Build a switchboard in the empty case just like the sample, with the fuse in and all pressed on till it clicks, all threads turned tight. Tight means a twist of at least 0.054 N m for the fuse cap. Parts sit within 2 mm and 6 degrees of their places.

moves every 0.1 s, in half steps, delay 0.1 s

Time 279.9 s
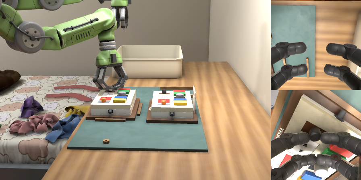C515 R478589575508598485588500547013t519485631i518514630m482507630r482493631e415533534 L485541643500600500510500599026t518521631i518479631m482480630r482521631e418506615

Rt500493500i500508500m500512500r500488500
Rt500496500i500505500
Rt500500501i500501500
Rt500502500
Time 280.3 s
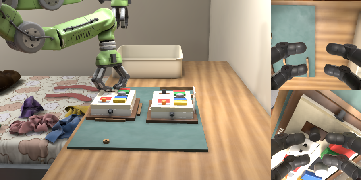C515 R478589575508598485588500547026t519479631i518521630m482518630r482482631e415533534 L485541643500600500510500599026t518521631i518479631m482480630r482521631e418506615

hold
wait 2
R498480498
R498458496
R497428494
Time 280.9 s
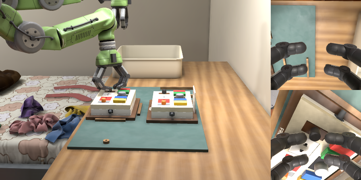C515 R479588575508598485588500547023t519481631i518520630m482519630r482481631e415533534 L485541643500600500510500599026t518521631i518479631m482480630r482521631e418506615

R498410484
R499416452502502502500
R498442416505502506500
R498472392507500505500
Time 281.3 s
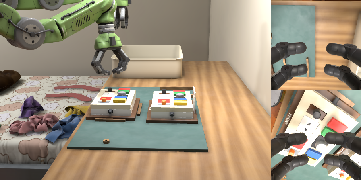C515 R478572571509599486588499547023t519481631i518520630m482519630r482481631e416530532 L485541644500600500510500599026t518521631i518479631m482480630r482521631e418506615

R499490381507500505500
R496500380507500505500
R496500380507500505500
R497500382507500505500
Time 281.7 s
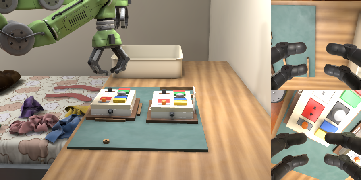C515 R478568548506600492588499547023t519481631i518520630m482519630r482481631e411533519 L485541643500600500510500599026t518521631i518479631m482480630r482521631e418506615

R498500379505500506500
R499500381505500506500
R497500388507500505500
R498500412504502504500
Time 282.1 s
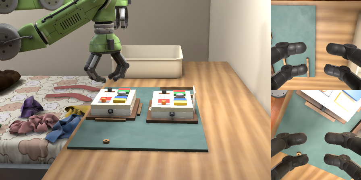C515 R478568524502600497588499547023t519481631i518520630m482519630r482481631e407533509 L485541643500600500510500599026t518521631i518479631m482480630r482521631e418506615

R497500440502502502500
R499500470
hold
hold
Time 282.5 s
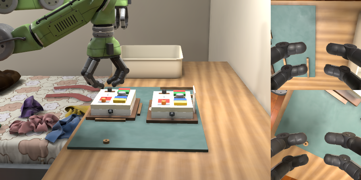C515 R478568510501600501589499546023t519481631i518520630m482519630r482481631e406533504 L485541643500600500510500599026t518521631i518479631m482480630r482521631e418506615

hold
hold
hold
hold
